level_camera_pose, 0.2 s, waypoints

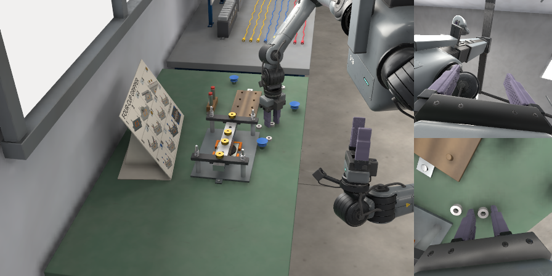R 212 1173 1822, 0 100 0, 83 0 56, 34. L 336 713 1069, 8 -95 31, -13 -32 -94, 94. Base. Camera 1191, -2 56 83, 100 4 0
R553793706500600500583500556034 L584678517508405531487468406094 B500500500

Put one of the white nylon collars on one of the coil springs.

R553794706500600500583500556000
